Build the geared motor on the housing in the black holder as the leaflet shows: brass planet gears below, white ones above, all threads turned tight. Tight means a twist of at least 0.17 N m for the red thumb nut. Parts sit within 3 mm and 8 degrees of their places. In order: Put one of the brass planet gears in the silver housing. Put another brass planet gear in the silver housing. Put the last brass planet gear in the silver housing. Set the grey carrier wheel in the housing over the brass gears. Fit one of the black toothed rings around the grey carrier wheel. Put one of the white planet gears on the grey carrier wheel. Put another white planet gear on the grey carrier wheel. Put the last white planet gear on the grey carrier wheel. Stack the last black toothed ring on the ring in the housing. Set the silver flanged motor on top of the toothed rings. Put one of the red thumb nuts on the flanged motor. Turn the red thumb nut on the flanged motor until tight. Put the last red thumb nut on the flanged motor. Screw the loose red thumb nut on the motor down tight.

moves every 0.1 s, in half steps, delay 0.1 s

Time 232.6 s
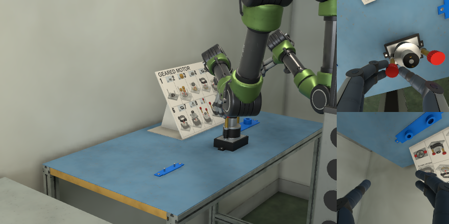C516 R615595764487568572403507476089t500446645i512553647m488553647e638597650 L558626701500600499583501556020t500519644i512483646m488482646e557589610

L500500500502372501500
L501498498502380501500t500504502i500499501m500499501
L501496498502418501500t500496499i500506498m500506498
L501498498503470499500t500487496i500512496m500513496
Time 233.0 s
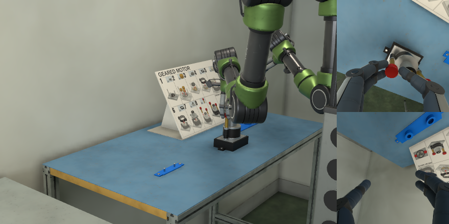C516 R615596764487568572403507476089t500446645i512553647m488553647e638597650 L558626702500600499523501597022t500521644i512483647m488481647e561593602

L501498498502536501500t500480491i500517493m500518493
L502498497500586500500t500484493
L502498497500616500500t500483492i500517493m500517493
L502498497501626498500t500483493
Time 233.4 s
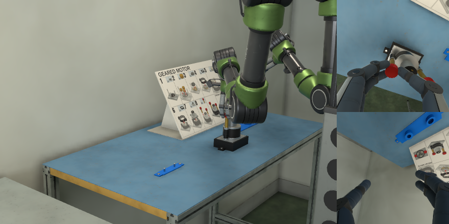C516 R615596765487568572403507476089t500446645i512553647m488553647e638597650 L558626701500600499543501590014t500517643i512486646m488484646e560593602

L502498497501628498500i500516494
L502498497501630498500
L500498496501630498500
L500498496501622498500t500487495i500512496m500512496
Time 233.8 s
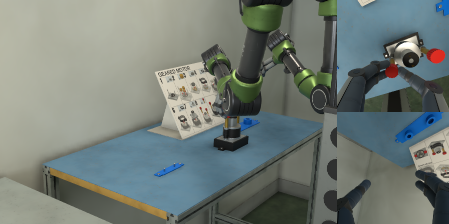C516 R615596765487568572403507476089t500446645i512553647m488553647e638597650 L558626701499600500594501534014t500517643i512486646m488484646e557589611

L500498496501582498500t500495499i500504499m500504499
L500498496498530499500t500501500i500499500m500499500
L499498497500464500500t500501500i500499500m500499500
L499498497500414500500
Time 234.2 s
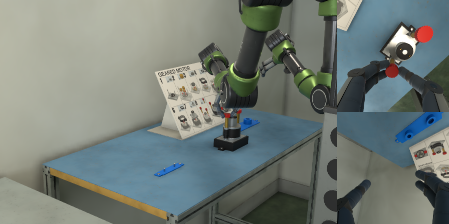C516 R615596765487568572403507476089t500446645i512553647m488553647e638597650 L558626701500600500600500492017t500518644i512485646m488483646e555585619

L499498497500382500500
L501498498500372500500
L500498500500370500500t500499499i500500499
L500500500502372501500
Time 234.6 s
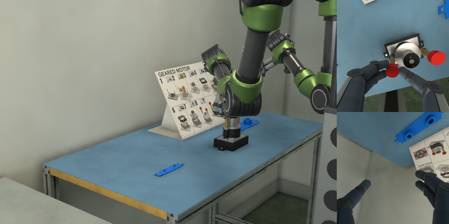C516 R615595764487568572403507476089t500446645i512553647m488553647e638597650 L558626701500600499583501556019t500519644i512484646m488482646e557589610

L500500500502372501500
L501498498503380502500t500501501i500501500m500502500
L501496498504420500500t500493498i500507498m500509497
L503498499503470499500t500484494i500514495m500515494
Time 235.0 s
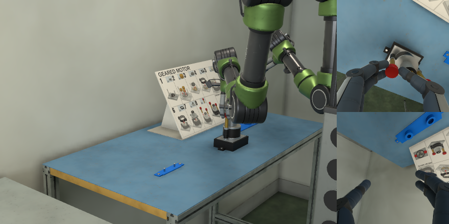C516 R615596764487568572403507476089t500446645i512553647m488553647e638597650 L558626701500600499523501597019t500519644i512484646m488482646e560593602

L501498498500536500500t500482492i500516493m500517493
L501498498500586500500t500483493i500516494m500517494
L502498497502616501500
L502496497503626499500t500485494i500514495m500514495
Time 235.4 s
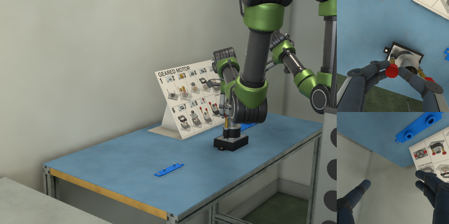C516 R615596765487568572403507476089t500446645i512553647m488553647e638597650 L558626701500600499543501590014t500517643i512486645m488484646e560593602

L502498497501630498500t500483493i500516494m500516494
L502498497501630498500t500485494i500514495m500514495
L502498497501630498500t500489496i500510496m500510496
L500498496501622498500t500487495i500512495m500512495
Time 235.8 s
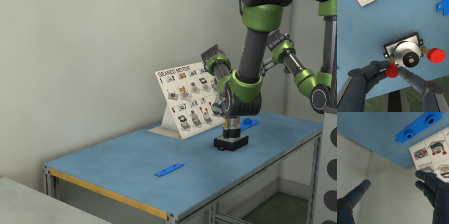C516 R615596765487568572403507476089t500446645i512553647m488553647e638597650 L558626701500600500594500534015t500517643i512486646m488484646e557589611

L500496496498586499500t500489496i500511496m500511496
Li500510496m500510496
hold
Lt500489496
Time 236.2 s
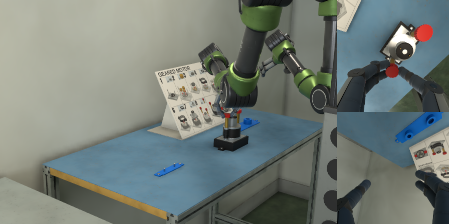C516 R615596765487568572403507476089t500446645i512553647m488553647e638597650 L558626701500600500599500487015t500518643i512486646m488484646e555585619

hold
Lt500492497i500508497m500507497
L501498498501496498500t500497499i500503499m500502499
L501498498501486498500t500501500i500499500m500499500
L501498498502450501500t500501500i500499500m500499500
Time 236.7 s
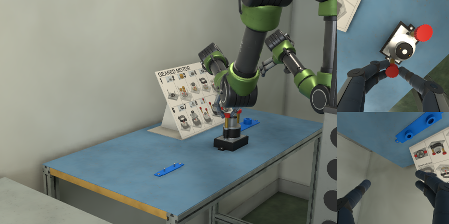C516 R615596765487568572403507476089t500446645i512553647m488553647e638597650 L558626701500600500599500488017t500518644i512485646m488483646e555585619

L499498497501412503500t500501500i500499500
L499498497500384500500
L501498498501374498500
L501498498501372498500
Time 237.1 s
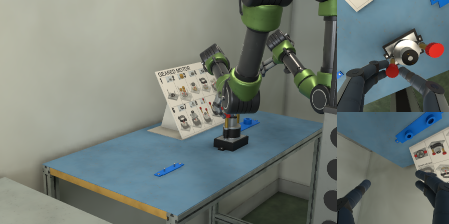C516 R615596765487568572403507476089t500446645i512553647m488553647e638597650 L558626701500600499592500539020t500520644i512484646m488482646e556588613

L501498498502372501500
L501500498502372501500t500499500
L500498500502380501500t500500502i500499501m500500501
L500498500502420501500t500499502
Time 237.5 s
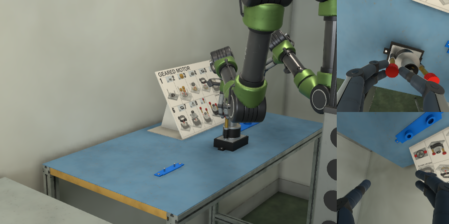C516 R615595764487568572403507476089t500446645i512553647m488553647e638597650 L558626701500600499538501592019t500519644i512483646m488482646e560592603

L501498498502470501500t500498501i500499500
L502500497502536501500t500497499i500504499m500504499
L502500497500586500500t500490496i500510497m500511496
L500500496500616500500t500487494i500513495m500513495
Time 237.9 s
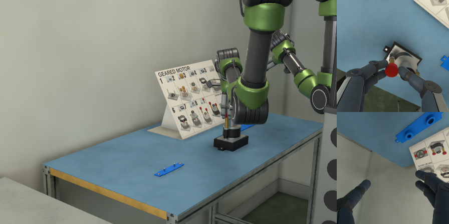C516 R615596764487568572403507476089t500446645i512553647m488553647e638597650 L558626701500600500527500596018t500518645i512483647m488483647e561593601

L501498498500626500500t500490495i500511496m500509496
L501498498501628498500t500488496i500512496m500510497
L501496498501630498500t500487495
L499496497501630498500t500486495i500513496m500511497
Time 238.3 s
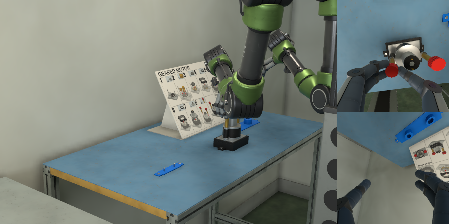C516 R615595764487568572403507476089t500446645i512553647m488553647e638597650 L558626701499600500585501552015t500517644i512485646m488484646e558590608

L500496496501622498500t500490496i500510497m500508497
L499496497499582497500t500496499i500503499m500503499
L501496498498532499500t500501500i500499500m500499500
L501498498500466500500t500502500i500498500m500498500
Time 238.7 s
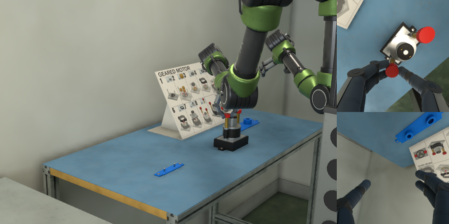C516 R615596765487568572403507476089t500446645i512553647m488553647e638597650 L558626701500600500600500492016t500518644i512484647m488484646e555586618

L501498498499414502500t500502500i500498500m500498500
L499498497500384500500
L499498497500374500500
L499498497500372500500t500499500
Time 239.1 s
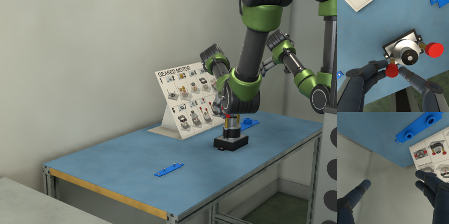C516 R615595764487568572403507476089t500446645i512553647m488553647e638597650 L558626701500600499592501539021t500520645i512482647m488482647e556588613

L500500500500372500500t500499500i500498500m500498500
L500500500502372501500t500499500
L500498500502380501500t500498501i500503500m500503500
L501496498504418500500t500499500i500504499m500503499
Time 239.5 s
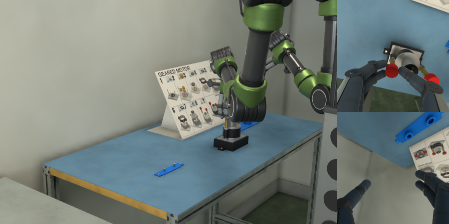C516 R615596765487568572403507476089t500446645i512553647m488553647e638597650 L558626702500600499538501592022t500519645i512480647m488480647e560592604

L502498497503470499500t500491497i500509497m500509497
L502498497502536501500t500484493i500514495m500514495
L502500497500586500500m500514495
L502498497500616500500t500485494
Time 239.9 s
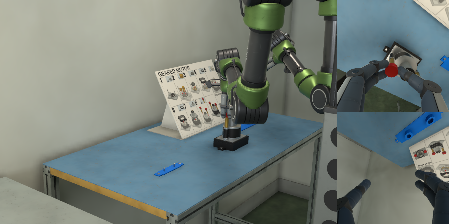C516 R615595764487568572403507476089t500446645i512553647m488553647e638597650 L558626701500600500527500596015t500516644i512484646m488484646e561593601

L502498497501626498500t500486494m500512496
L502498497501628498500
L500498496501630498500t500487495m500511496
L500498496500630500500i500511496
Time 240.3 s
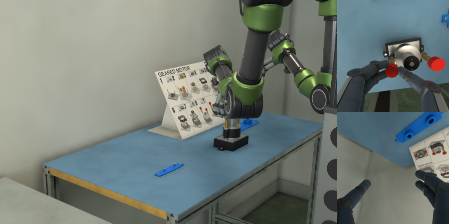C516 R615596765487568572403507476089t500446645i512553647m488553647e638597650 L558626701500600500585500552015t500516644i512485646m488484646e558590608

L500498496501622498500t500490496i500508497m500508497
L500498496501582498500t500497499i500503499m500503499
L500498496499530497500t500501500i500499500m500499500
L499498497500464500500t500502500i500498500m500498500
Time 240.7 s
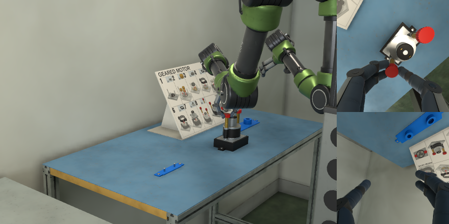C516 R615596765487568572403507476089t500446645i512553647m488553647e638597650 L558626701500600500600500491016t500517644i512484646m488484646e555586618

L499498497499414502500m500498500
L501498498499382502500i500499500
L501498498500372500500
L500498500503372499500
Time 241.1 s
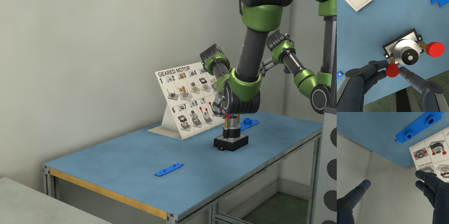C516 R615595764487568572403507476089t500446645i512553647m488553647e638597650 L558626701499600499592501539020t500519644i512482646m488482646e556588613

L500498500503372499500
L500498500502372501500
L500498500502380501500t500503501i500502500m500503500
L501498498503420499500t500495499i500505499m500505499
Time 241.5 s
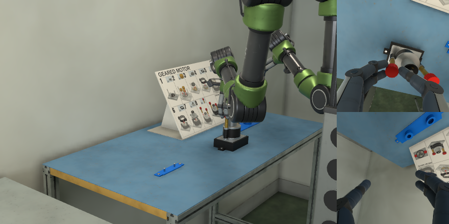C516 R615596764487568572403507476089t500446645i512553647m488553647e638597650 L558626702500600499538501592020t500519644i512482646m488481646e560592603

L501498498503470499500t500486495i500511496m500512496
L502498497500536500500t500479490i500516493m500516493
L502500497500586500500t500482492
L502498497500616500500i500516494m500516494
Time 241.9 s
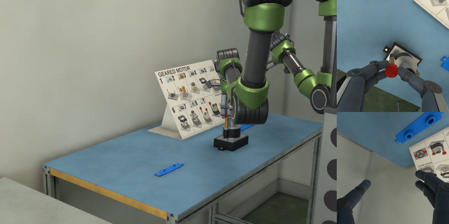C516 R614596764487568572403507476089t500446645i512553647m488553647e638597650 L558626702500600499527501596014t500516643i512485645m488484645e561593601

L502498497501626498500t500488496i500511497m500512497
L501498494501630498500t500489496i500510497m500511497
L500498496501630498500t500486495i500512496m500513496
L500498496501630498500t500484494i500513495m500513495
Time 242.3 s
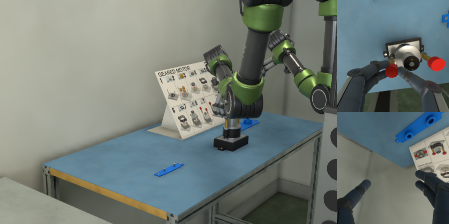C516 R615595764487568572403507476089t500446645i512553647m488553647e638597650 L558626701499600500586501552015t500517644i512485646m488484646e558590608

L500498496501622498500t500483493m500514495
L500498496499586497500t500485494m500513495
L500498496498544499500t500486494i500511496m500512495
Lt500489496i500509497m500510497
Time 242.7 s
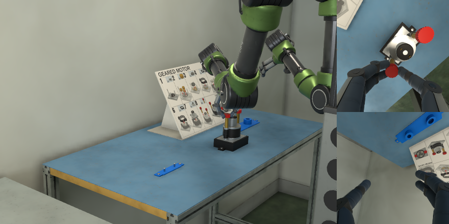C516 R615596765487568572403507476089t500446645i512553647m488553647e638597650 L558626701500600500599500490014t500517644i512486646m488484646e555586618

Lt500492498i500506498m500507498
hold
Lt500492497
Li500506498m500507497
L499498497500498500500t500496499i500503499m500503499
L499500497500494500500t500500501i500501500m500501500
L499500497500470500500t500502500i500499500m500499500
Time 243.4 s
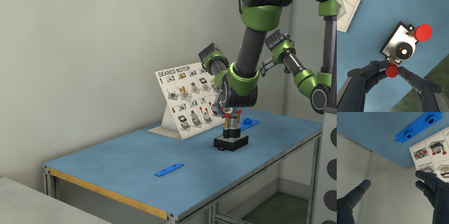C516 R615596765487568572403507476089t500446645i512553647m488553647e638597650 L558626701500600500599500487016t500517644i512485646m488484646e555585619

L499500497502430501500t500502500i500497500m500497500
L499500497502396501500
L501498498502378501500
L501498498500372500500
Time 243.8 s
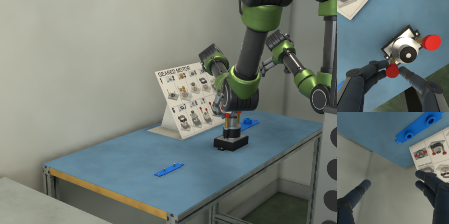C516 R615596765487568572403507476089t500446645i512553647m488553647e638597650 L558626701500600500598501521021t500520645i512483646m488481646e556588614

L500498500500372500500
L500498500503372499500i500498500m500499500
L500498500502372501500
L501498498503398499500i500500501m500501500
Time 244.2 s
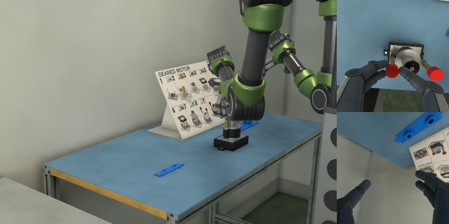C516 R615595764487568572403507476089t500446645i512553647m488553647e638597650 L558626701500600499555501583022t500520645i512482646m488480646e559592604

Lt500495499i500505499m500505499
L501498498502504501500t500498500i500503500m500503500
L502500497500562500500t500496499i500504499m500504499
L502500497500604500500t500489495i500510496m500510496
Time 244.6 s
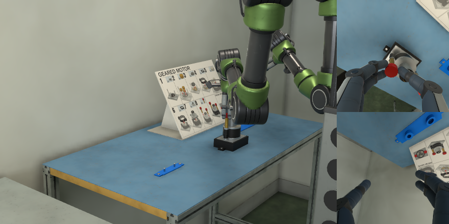C516 R615595764487568572403507476089t500446645i512553647m488553647e638597650 L558626702500600500517500599019t500518645i512482647m488482646e561593601

L500498496500624500500t500484493i500514495m500512495
L499498497501630498500t500484493i500513495m500512496
L499496497501630498500t500483493i500513495m500512496
L499496497501630498500t500482492i500514494m500513495
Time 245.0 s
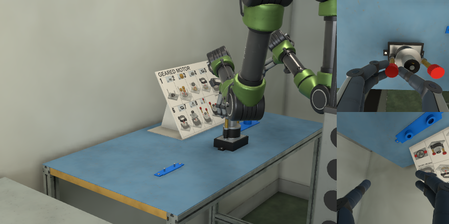C516 R615596765487568572403507476089t500446645i512553647m488553647e638597650 L558627701499600499574501567015t500516644i512484646m488484645e558591607

L500496496501630498500i500514495
L499496497499604497500t500491497i500507498m500507498
Lt500501500i500500501m500500501
L501496498499498497500t500502500i500499500m500498500
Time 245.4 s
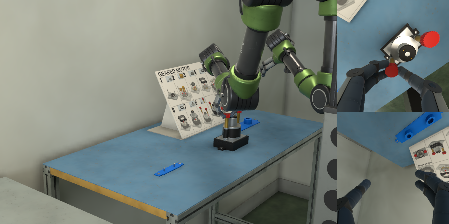C516 R615596764487568572403507476089t500446645i512553647m488553647e638597650 L558627701499600500600501499015t500516644i512484646m488484645e556586617

L501498498500438500500i500499500
L501498498500396500500i500499499
L499498497500378500500
L501498498500374500500
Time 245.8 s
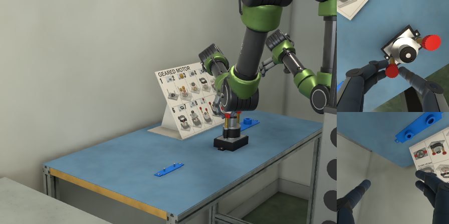C516 R614596765487568572403507476089t500446645i512553647m488553647e638597650 L558626701500600499598500521019t500519644i512483646m488482646e556588614

L501498498502372501500
L500498500502372501500
L498498499502372501500
L500498500503398499500t500503501i500499501m500498501
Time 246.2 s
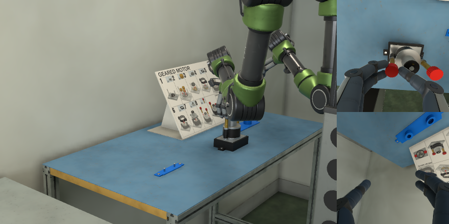C516 R615596764487568572403507476089t500446645i512553647m488553647e638597650 L558626701500600499555501583020t500519644i512482646m488482646e559592604

Lt500495499i500504499m500504499
L502498497502504501500t500486495i500511496m500511496
L502500497500562500500t500480491i500516494m500517494
L502500497500604500500t500483492i500515494
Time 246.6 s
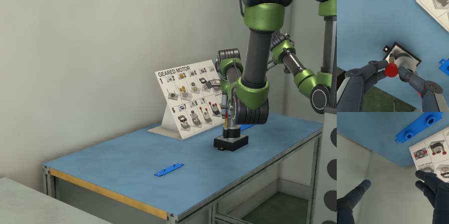C516 R615595764487568572403507476089t500446645i512553647m488553647e638597650 L558626702500600500517500599016t500516644i512483646m488483646e561593601

L502498497500622500500t500482492i500515494
L500498496501628498500
L500498496501630498500
L500498496501630498500m500515494
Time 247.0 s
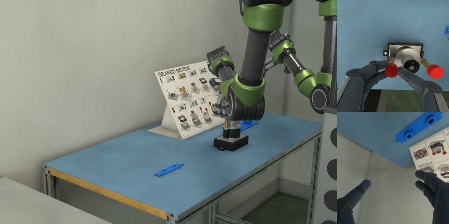C516 R615596765487568572403507476089t500446645i512553647m488553647e638597650 L558626701499600499574501568014t500516643i512484645m488484645e558591607

L500498496501630498500
L500498496499604497500t500491497i500508498m500508498
Lt500501500i500501500m500501500
L499498497498496499500t500501500i500499500m500499500
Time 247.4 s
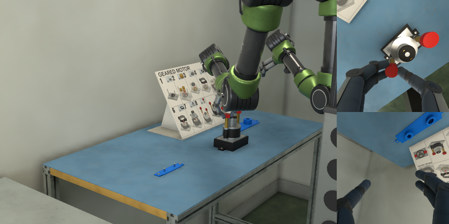C516 R615595764487568572403507476089t500446645i512553647m488553647e638597650 L558626701500600501600500499015t500516643i512484645m488484645e556586617

L499498497499438502500
L501498498499396502500
L501498498500378500500
L500498500501372498500
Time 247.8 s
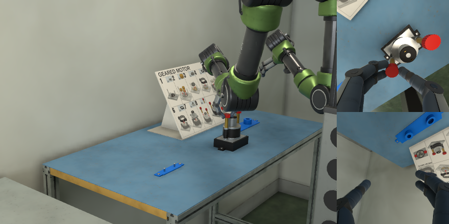C516 R615596765487568572403507476089t500446645i512553647m488553647e638597650 L558626701499600499598501521019t500518644i512483645m488482646e556588614

L498500499502372501500t500498499
L498500499502372501500
L499498497502372501500m500502499
L501498498503396499500t500497500i500504499m500504499
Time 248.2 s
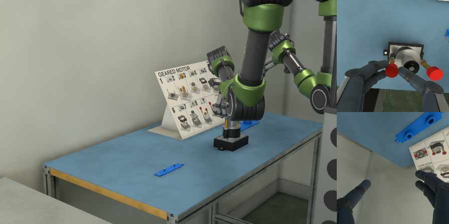C516 R615596764487568572403507476089t500446645i512553647m488553647e638597650 L558626702500600499556501583018t500518643i512483646m488482646e559592604

Lt500488496i500510497m500511497
L501498498502504501500t500485494i500513496m500513496
L502498497500564500500t500486494
L502498497500604500500t500485494i500514495m500513496
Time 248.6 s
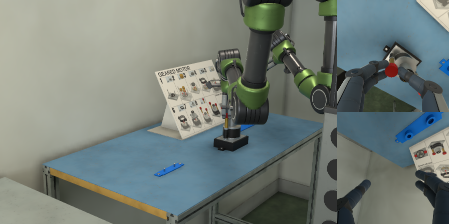C516 R615595764487568572403507476089t500446645i512553647m488553647e638597650 L558626702500600500516500599015t500516643i512484645m488484645e561593601

L502498497500622500500
L500498496501628498500t500482492i500515494m500514494
L500498496501630498500i500516494
L500498496501630498500
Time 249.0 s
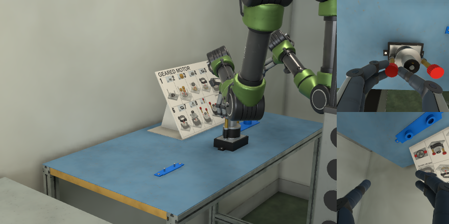C516 R615596765487568572403507476089t500446645i512553647m488553647e638597650 L558626701499600499574501568014t500516643i512484645m488485645e558591607

L500498496501630498500i500515494m500514495
L499498497499606497500
L499498497499566497500
hold
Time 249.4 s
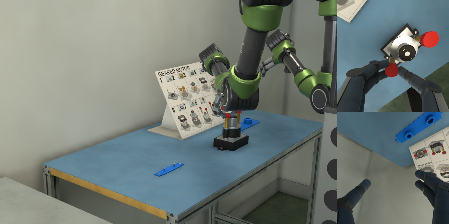C516 R615595764487568572403507476089t500446645i512553647m488553647e638597650 L558626701500600500600500499014t500516643i512485645m488485645e556586617

L501498498
hold
hold
L501498498500496500500t500491497i500508498m500507498
